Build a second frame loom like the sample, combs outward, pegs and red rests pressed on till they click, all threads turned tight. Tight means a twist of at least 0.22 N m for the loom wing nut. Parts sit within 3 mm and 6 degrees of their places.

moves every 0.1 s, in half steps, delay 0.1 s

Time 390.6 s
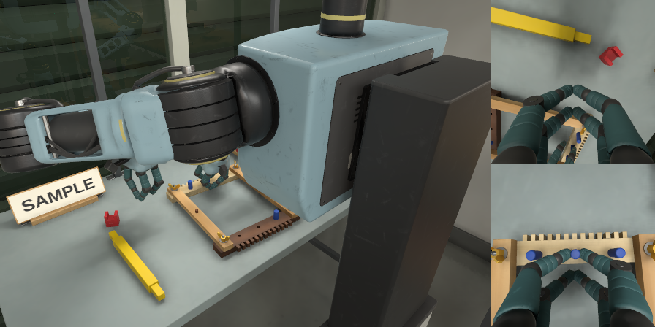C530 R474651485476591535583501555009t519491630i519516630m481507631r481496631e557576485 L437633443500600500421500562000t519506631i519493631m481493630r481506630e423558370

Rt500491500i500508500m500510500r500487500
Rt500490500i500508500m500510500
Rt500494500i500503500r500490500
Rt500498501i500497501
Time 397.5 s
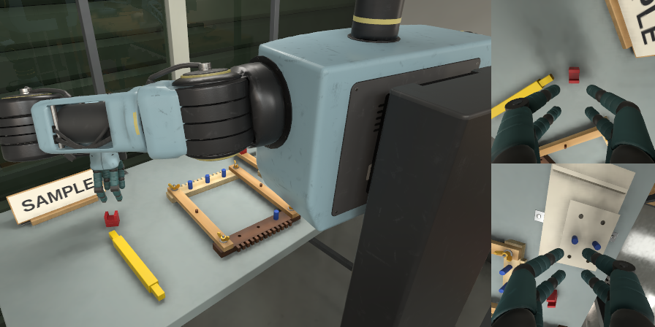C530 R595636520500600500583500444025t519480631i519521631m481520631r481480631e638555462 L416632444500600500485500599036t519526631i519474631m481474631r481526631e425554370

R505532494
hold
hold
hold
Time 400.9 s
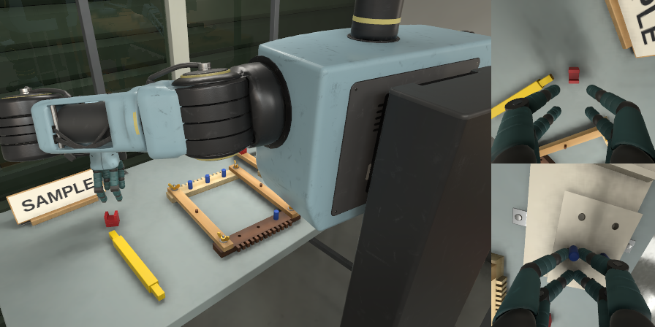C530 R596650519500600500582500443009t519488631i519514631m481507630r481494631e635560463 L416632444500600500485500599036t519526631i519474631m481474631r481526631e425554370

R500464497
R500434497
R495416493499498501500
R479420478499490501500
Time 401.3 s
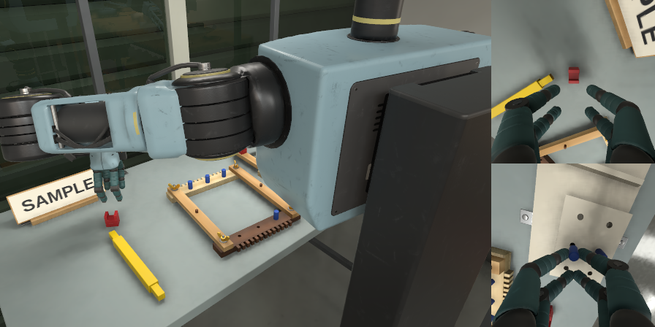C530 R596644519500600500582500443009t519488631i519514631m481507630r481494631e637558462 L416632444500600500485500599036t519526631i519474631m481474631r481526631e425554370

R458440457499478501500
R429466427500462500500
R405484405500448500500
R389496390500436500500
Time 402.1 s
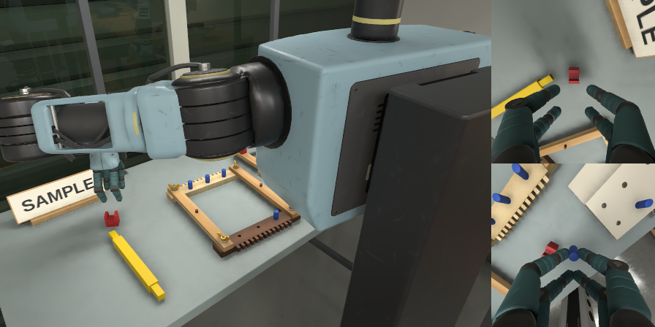C530 R566634489500600501600500502009t519488631i519514631m481507630r481494631e635558463 L416632444500600500485500599036t519526631i519474631m481474631r481526631e425554370

R380498379499418501500e422540540
R380498379499418501500e410546539
R380498379500420500500e394548539
R382498381500420500500
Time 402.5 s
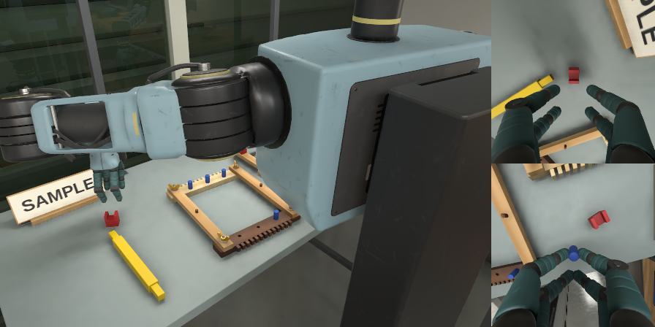C530 R548634471500600500590500544009t519488631i519514631m481507630r481494631e626563468 L416632444500600500485500599036t519526631i519474631m481474631r481526631e425554370

R382498381499420501500
R383498379499420501500
R383496379499420501500
R383496379500422503500
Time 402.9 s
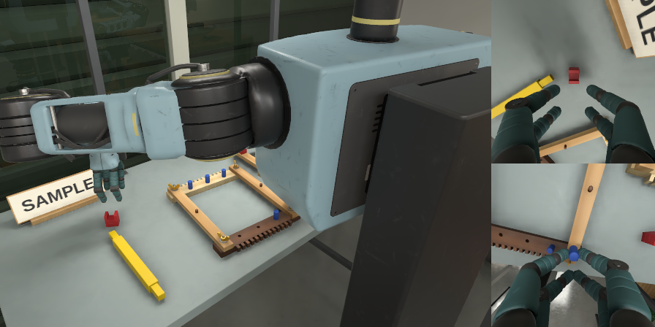C530 R528634451500600500560500580009t519488631i519514631m481507630r481494631e604571473 L416632444500600500485500599036t519526631i519474631m481474631r481526631e425554370

R384498383500428503500
R396504394500440503500
R414514410499452501500
R442538439499468501500
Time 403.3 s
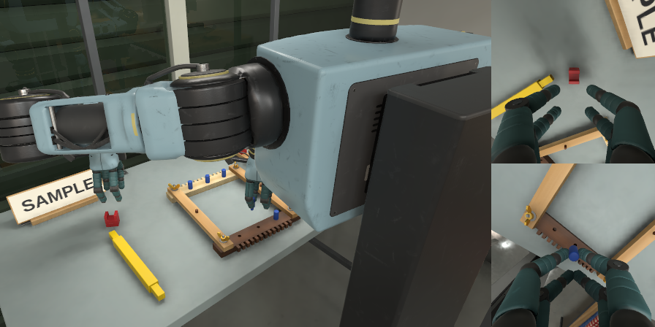C530 R509634432500600500523499597009t519488631i519514631m481507630r481494631e578575470 L416632443500600501485499599036t519526631i519474631m481474631r481526631e425554370

R467556465499482501500
R488560486
R498550496
R501530499
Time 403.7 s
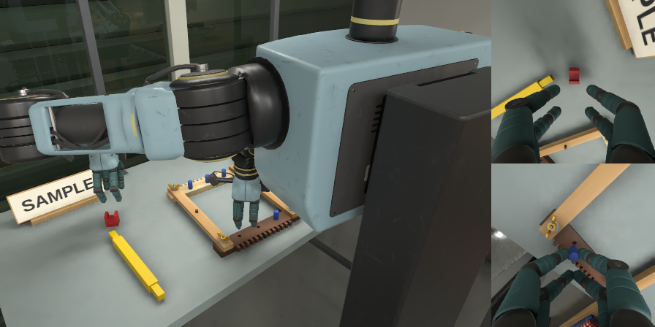C530 R502642426501600500512500599009t519488631i519514631m481507630r481494631e567578464 L416632443500600501485499599036t519526631i519474631m481474631r481526631e425554370

R503514500
R503504500500500503500
hold
hold
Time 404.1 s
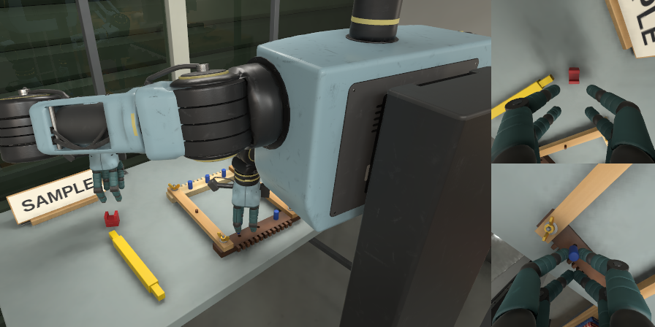C530 R502645426500600500512500599009t519488631i519514631m481507630r481494631e568579464 L416632443500600501485499599036t519526631i519474631m481474631r481526631e425554370

R503498500
hold
hold
R504498501
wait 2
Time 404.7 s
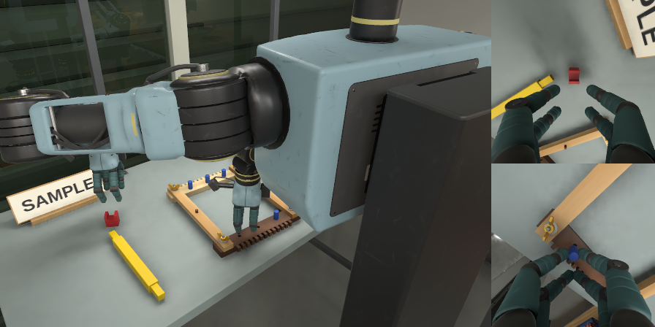C530 R502645426499600500512500599009t519488631i519514631m481507630r481494631e568579464 L416632443500600501485499599036t519526631i519474631m481474631r481526631e425554370

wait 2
R504504501503500500500
R504510501504500498500
R504514501
R503514500
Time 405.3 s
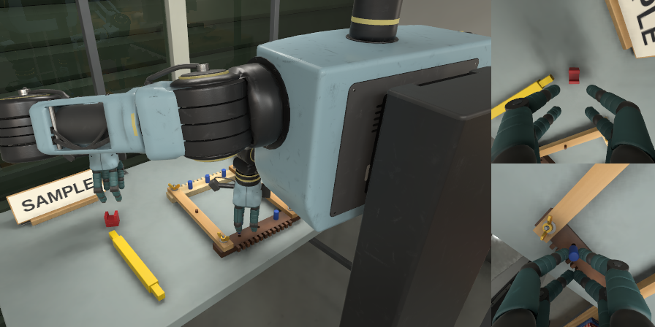C530 R503646426500600501512499599009t519488631i519514631m481507630r481494631e568579464 L416632443500600501485499599036t519526631i519474631m481474631r481526631e425554370

R501512499
R501510499
hold
R504504498
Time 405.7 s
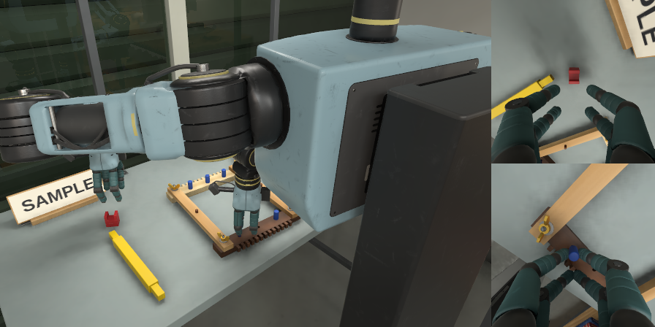C530 R503648426500600502512498599009t519488631i519514631m481507630r481494631e568580463 L416632443500600501485499599036t519526631i519474631m481474631r481526631e425554370

hold
hold
hold
R503504500t500511496i500481492m500486493r500514492
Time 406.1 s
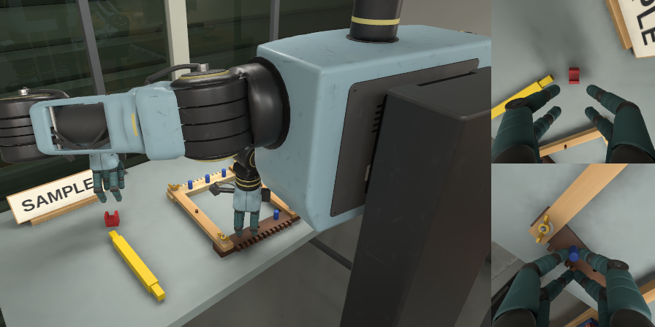C530 R503648426500600502512498599009t519488631i519514631m481507630r481494631e568580463 L416632443500600501485499599036t519526631i519474631m481474631r481526631e425554370

R503510500t500517492i500472485m500477486r500524485
R503514500t500521490i500467481m500472482r500528481
R501518499501500501500
R501518499t500520490i500468481
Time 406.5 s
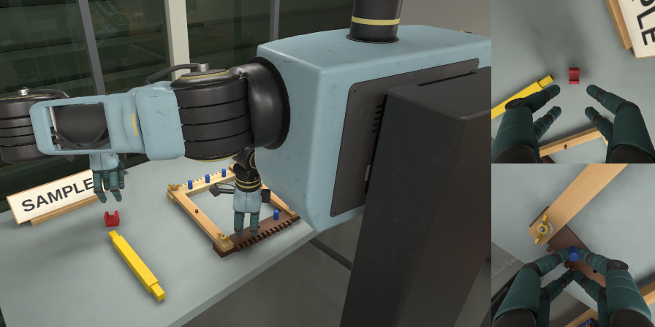C530 R503649426500600502512498599007t519489631i519513631m481506630r481496630e568580463 L416632443500600501485499599036t519526631i519474631m481474631r481526631e425554370

R503518500
hold
hold
R501506501500502497500
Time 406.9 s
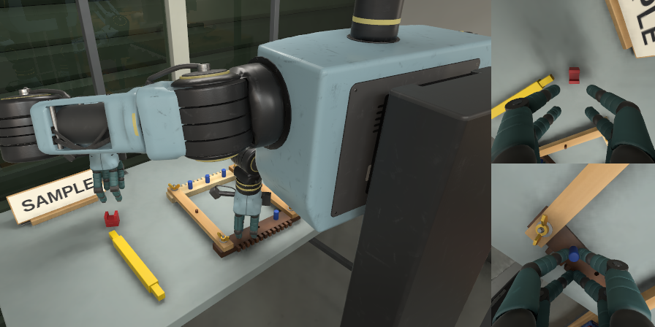C530 R503651426499600502512498599007t519489630i519512631m481505630r481496630e568581463 L416632443500600501485499599036t519526631i519474631m481474631r481526631e425554370

R501504501
R501500501
R503496500
hold
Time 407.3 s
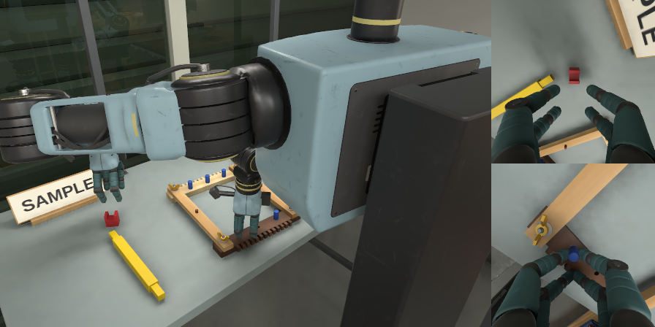C530 R503651426499600502512498599007t519489631i519512631m481505630r481496630e568581463 L416632443500600501485499599036t519526631i519474631m481474631r481526631e425554370

R503498500500500500500
hold
R503498500
hold
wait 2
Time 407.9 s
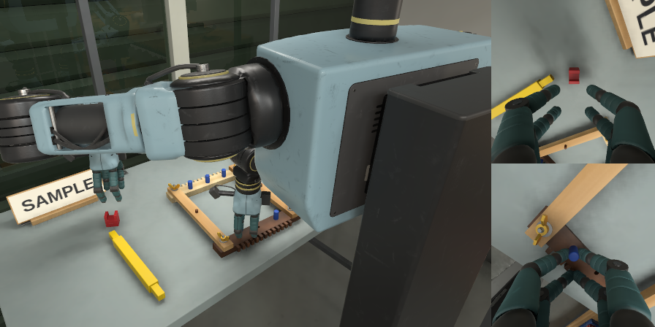C530 R503651426500600502512498599008t519489631i519513631m481506630r481495630e568581463 L416632443500600501485499599036t519526631i519474631m481474631r481526631e425554370

Rt500515493i500475487m500479488r500521487
R501500499t500505498i500491496m500492496r500508496
Rt500499500i500501500m500501500r500499500
Rt500497500i500503500m500503500r500497500
Rt500495500i500505500m500505500r500495500
Rt500491500i500508499m500510500r500489500
Rt500494500i500506499m500510500r500489500
Rt500497500i500502500m500508501
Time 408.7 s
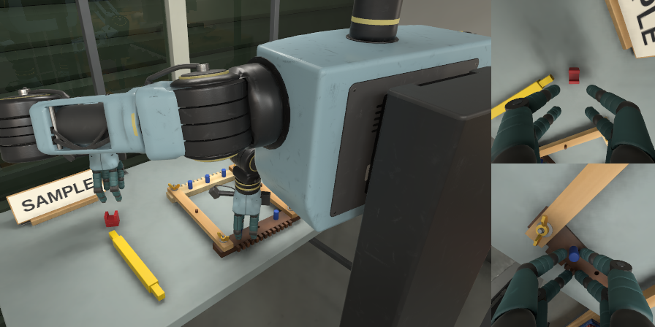C530 R503651426500600502512498599019t519483631i519518631m481511630r481490630e567581462 L416632443500600501485499599036t519526631i519474631m481474631r481526631e425554370

R503496500i500499500
R503484500t500501500
R504466501t500500501m500502500r500498500
R509444505t500500501r500498501
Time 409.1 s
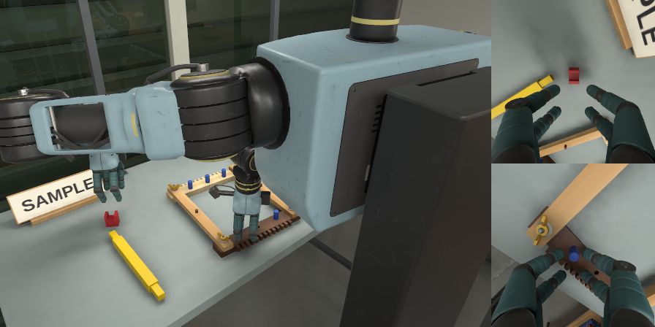C530 R503650426500600502512498599024t519480631i519520631m481519631r481482630e568580463 L416632443500600501485499599036t519526631i519474631m481474631r481526631e425554370

R517432511t500499500
R541442529t500500499
R566462549499502499500
R595482574e609480540
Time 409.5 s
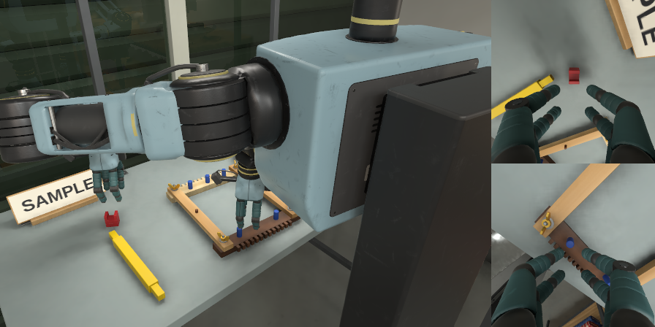C530 R505640428499600502512498599024t519480631i519520631m481520631r481480631e570576467 L416632443500600501485499599036t519526631i519474631m481474631r481526631e425554370

R616494590499504499500
R627500598499506499500
R633502600
R633500600501508499500
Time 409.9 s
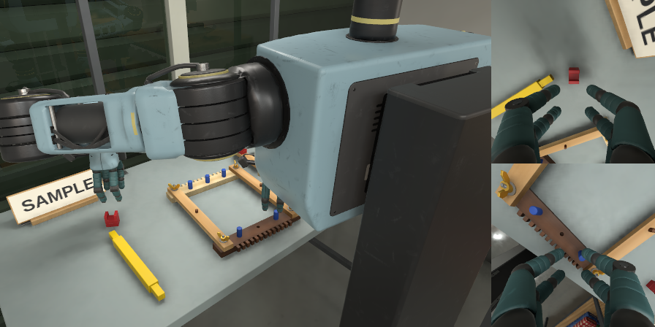C530 R525638444499600501515499599024t519480631i519520631m481520631r481479631e598570474 L416632444500600501485500599036t519526631i519474631m481474631r481526631e425554370

R633500600501508499500
R632500599501510499500
R632500599499512499500
R632500599499512499500
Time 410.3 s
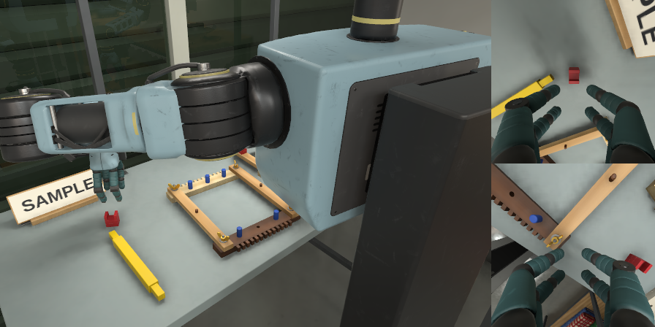C530 R544638459499600501519499598024t519480631i519520631m481520631r481479631e618564472 L416632443500600501485499599036t519526631i519474631m481474631r481526631e425554370

R630500600500512497500
R630500600501512499500
R630500600501510499500
R632500599501510499500
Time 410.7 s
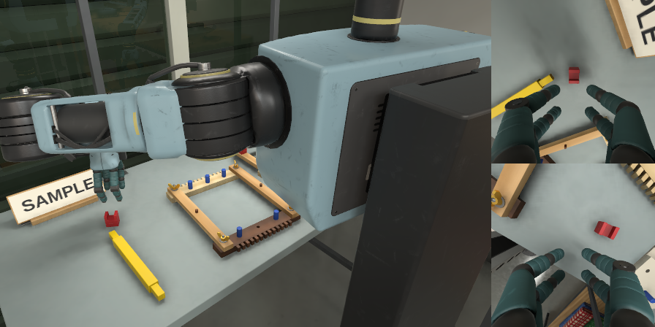C530 R566638477500600500526500597024t519480631i519520631m481520631r481479631e636555463 L416632443500600501485499599036t519526631i519474631m481474631r481526631e425554370

R632498599501508499500
R630498600501508499500
R627498598
R622500592501504499500
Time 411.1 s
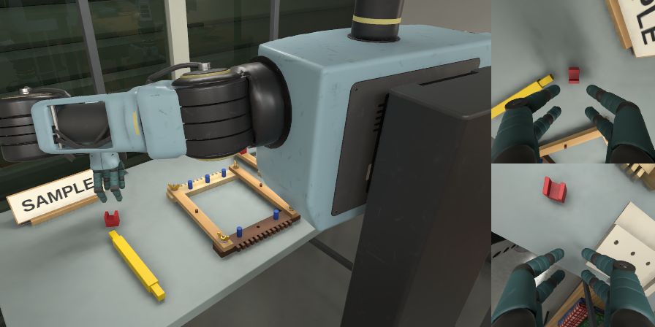C530 R588638494500600500531500595024t519480631i519520631m481520631r481479631e646549455 L416632444500600501485499599036t519526631i519474631m481474631r481526631e425554370

R611502583500504500500
R586510566
R560516544501502499500
R529514521
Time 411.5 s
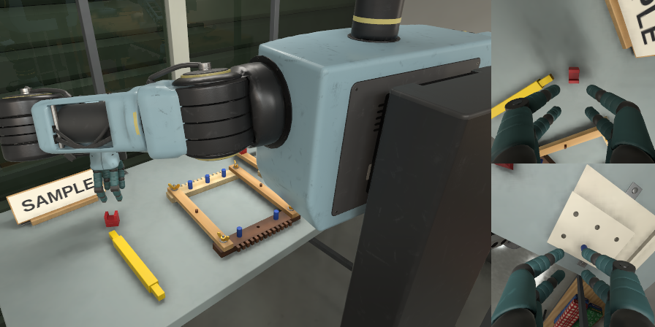C530 R609639510499600500534501594024t519480631i519520631m481520631r481479631e647548454 L416632444500600501485499599036t519526631i519474631m481474631r481526631e425554370

R512508508
hold
hold
hold
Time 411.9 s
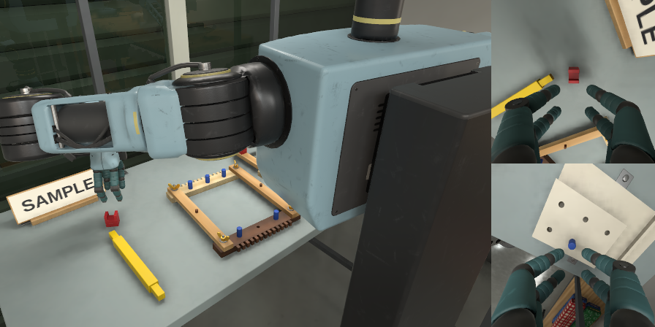C530 R612641512500600500534500594024t519480631i519520631m481520631r481479631e646549454 L416632444500600500485500599036t519526631i519474631m481474631r481526631e425554370

hold
hold
R498500496
R497500494
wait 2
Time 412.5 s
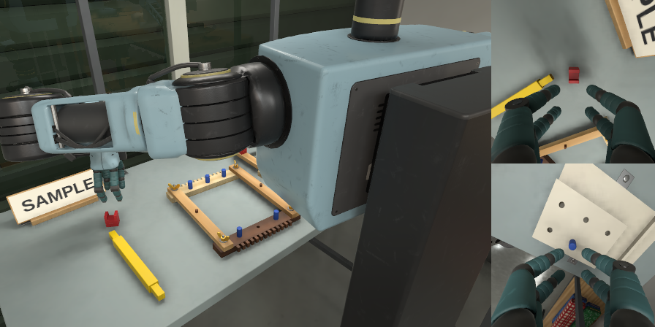C530 R611641512500600500534500594024t519480631i519520631m481520631r481479631e646549454 L416632444500600500485500599036t519526631i519474631m481474631r481526631e425554370

hold
R501506499
R501516499
R501534499499500499500
R500544497
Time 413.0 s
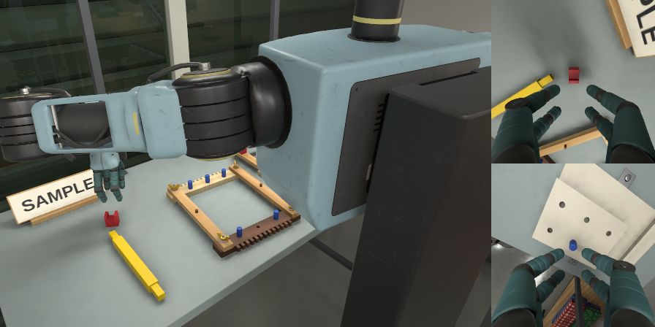C530 R611643512500600500534500594024t519480631i519520631m481520631r481479631e645550455 L416632444500600500485500599036t519526631i519474631m481474631r481526631e425554370

R501544499
R500534497
hold
R500508497
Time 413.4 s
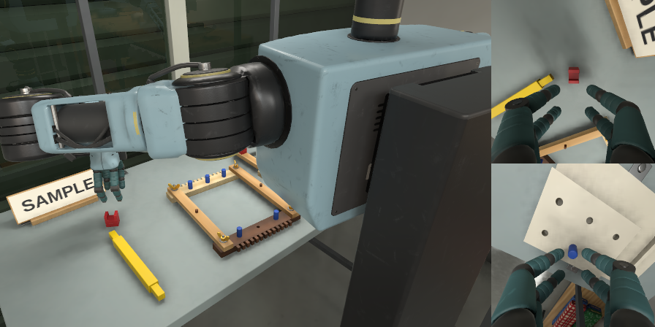C530 R611649512501600499534500594024t519480631i519520631m481520631r481479631e644552457 L416632444500600500485500599036t519526631i519474631m481474631r481526631e425554370

hold
Rt500504500i500496500m500495500r500506499
hold
Rt500504500i500496500
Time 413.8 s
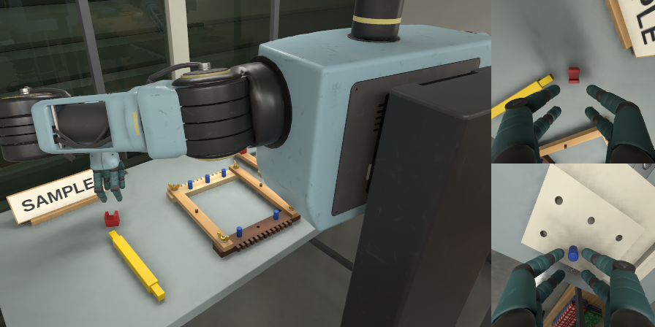C530 R611650512501600500534500594022t519481631i519519631m481519631r481480631e643552457 L416632444500600500485500599036t519526631i519474631m481474631r481526631e425554370

Rt500504500i500496500m500495500r500505500
Rt500504500i500496500m500495500
Rt500504500i500496500r500504500
Rt500499500i500501500m500495500r500504500
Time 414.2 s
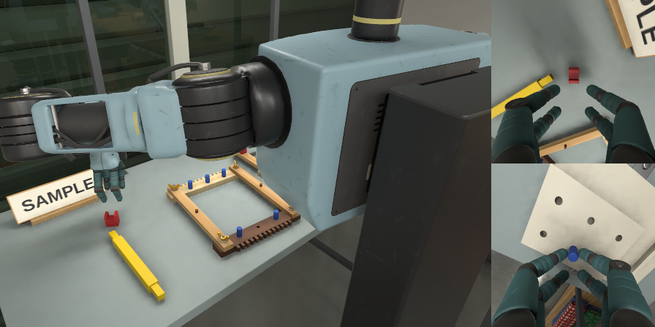C530 R611650512501600500534500594012t519486631i519514631m481513631r481487631e643552457 L416632444500600500485500599036t519526631i519474631m481474631r481526631e425554370

Ri500501500m500495500r500504500
Rr500504500
Rm500495500r500504500
Rr500504500
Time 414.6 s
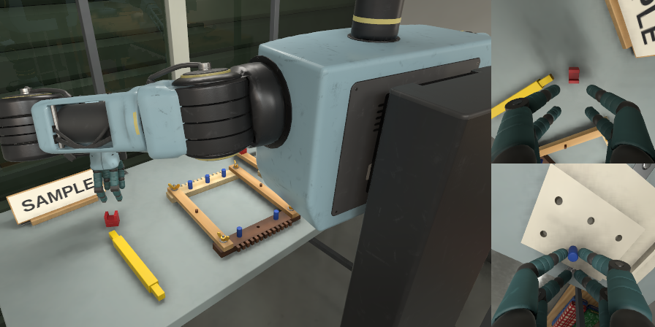C530 R611650512501600500534500594014t519485631i519515631m481508631r481491631e643552457 L416632444500600500485500599036t519526631i519474631m481474631r481526631e425554370

Rt500501500i500498499m500499499r500501499
Rt500504499i500492498m500494497r500506497
Rt500504500i500495500m500497500r500503500
Rt500501500i500499500m500499500r500501500
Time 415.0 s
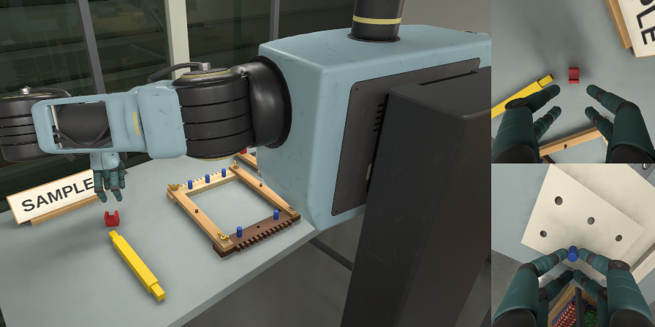C530 R611650512501600500534500594011t519486631i519513631m481506631r481493630e643552457 L416632444500600500485500599036t519526631i519474631m481474631r481526631e425554370

Rt500503499i500495498m500494498r500506498
Rt500504498i500493497m500492496r500508496
Rt500506498i500491497m500491496r500509496
Ri500492497m500491496
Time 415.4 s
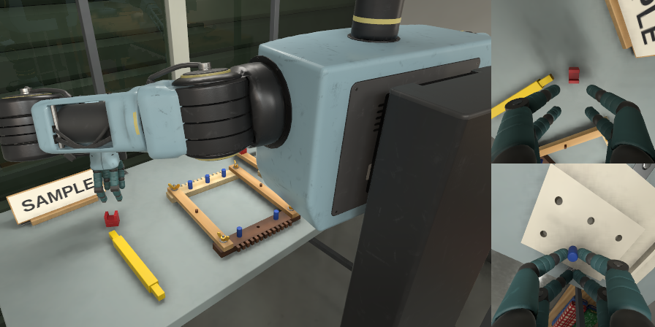C530 R611650512501600500534500594010t519487631i519513631m481506631r481493631e643552457 L416632444500600500485500599036t519526631i519474631m481474631r481526631e425554370

hold
hold
R500480497
R500460497
R498430496
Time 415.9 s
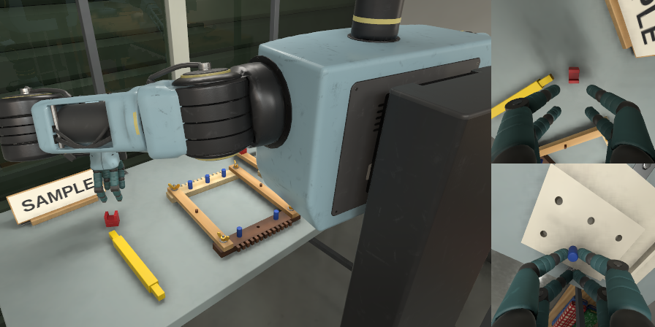C530 R611650512501600500534500594009t519487631i519513631m481505631r481494631e643552457 L416632444500600500485500599036t519526631i519474631m481474631r481526631e425554370

R494414492
R473422476499502501500
R447444454499504501500
R412470427
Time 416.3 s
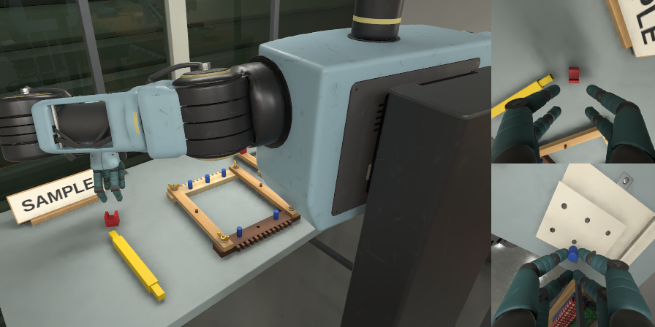C530 R610637511500600500534500594009t519487631i519513631m481505631r481494631e647548453 L416632444500600500485500599036t519526631i519474631m481474631r481526631e425554370

R387486407500506500500
R371494395500508500500
R363498389499510501500e476514532
R363498386499512501500e461522543
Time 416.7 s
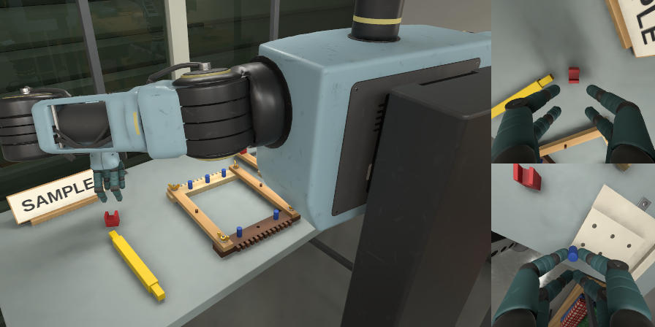C530 R593634497501600500537499593009t519487631i519513631m481505631r481494631e647547453 L416632444500600500485500599036t519526631i519474631m481474631r481526631e425554370

R363498386499514501500
R365498387499516501500
R363498389499518501500
R363498389499518501500
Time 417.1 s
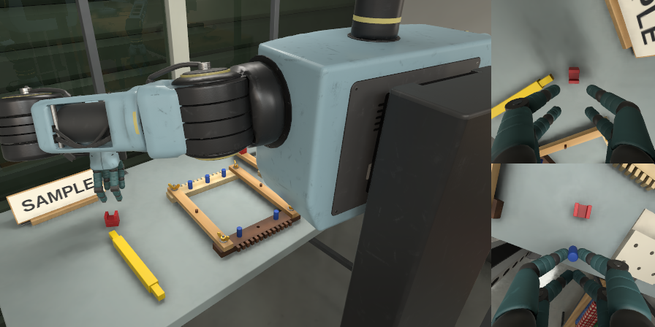C530 R567634476501600500545500589009t519487631i519513631m481505631r481494631e636554464 L416632444500600500485500599036t519526631i519474631m481474631r481526631e425554370

R365498387499518501500e378556562
R363498386499516501500
R365498387500514503500
R365498387500512503500
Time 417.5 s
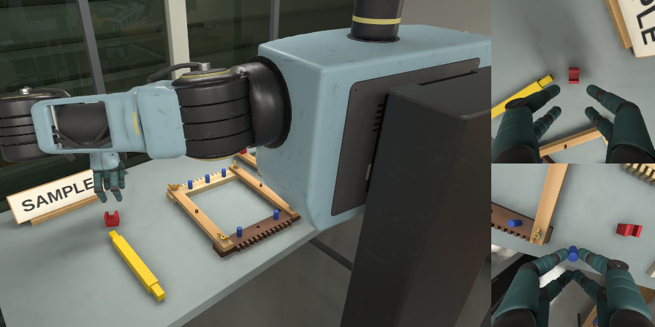C530 R547634459501600500553500585009t519487631i519513631m481505631r481494631e620562472 L416632444500600500485500599036t519526631i519474631m481474631r481526631e425554370

R366498388500510503500
R378502396499508501500
R394512411499506501500
R426534435
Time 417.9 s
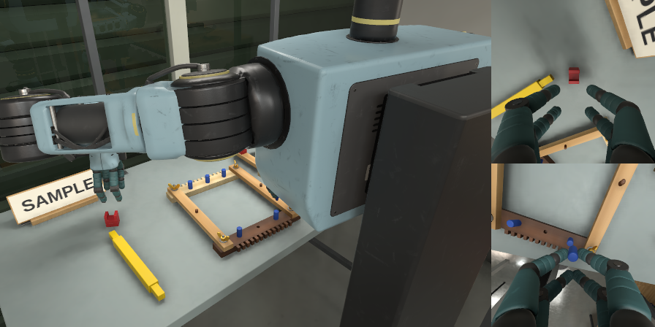C530 R521634439501600500559499581009t519487631i519513631m481505631r481494631e586573472 L416632443500600501485499599036t519526631i519474631m481474631r481526631e425554370

R457556461500502503500
R484562482
R496552496500502503500
R503532500
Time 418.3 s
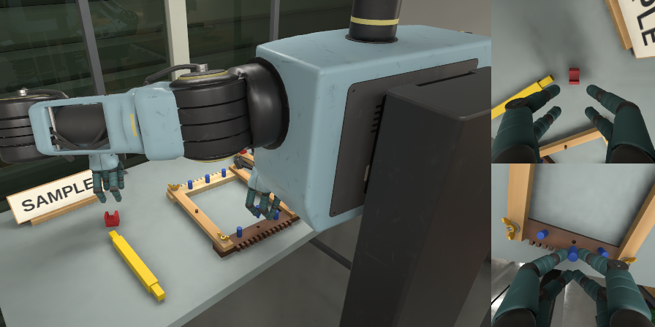C530 R513641432501600500560499580009t519487631i519513631m481505631r481494631e579577469 L416632443500600501485499599036t519526631i519474631m481474631r481526631e425554370

hold
R503504500
hold
hold
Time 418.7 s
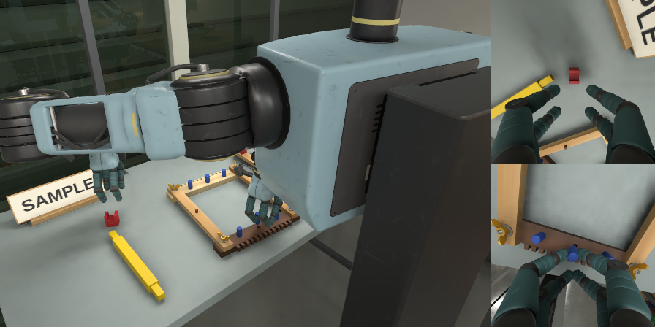C530 R513645432500600500560500580009t519487631i519513631m481505631r481494631e580579468 L416632443500600501485499599036t519526631i519474631m481474631r481526631e425554370

R503500500
hold
R504500501
R507500501
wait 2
R503500500
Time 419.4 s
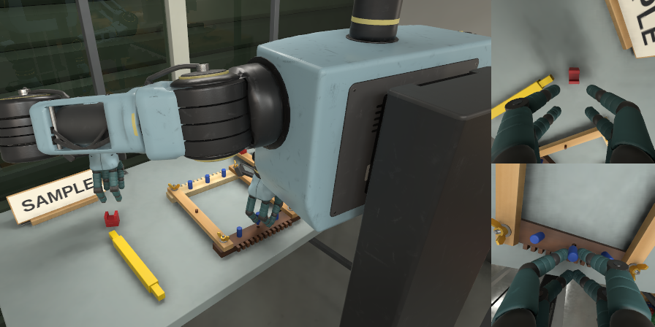C530 R514645432500600500560500580009t519487631i519513631m481505631r481494631e580579468 L416632443500600501485499599036t519526631i519474631m481474631r481526631e425554370

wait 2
R503504500
R503510500
R503512500
R503512500
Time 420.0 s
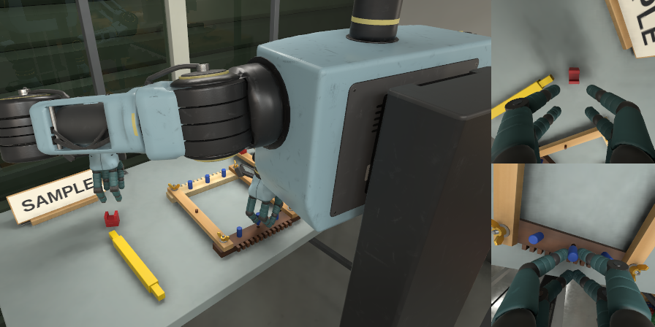C530 R514646433500600500560500580009t519487631i519513631m481505631r481494631e580579468 L416632443500600501485499599036t519526631i519474631m481474631r481526631e425554370

R503512500
R503512500
hold
hold
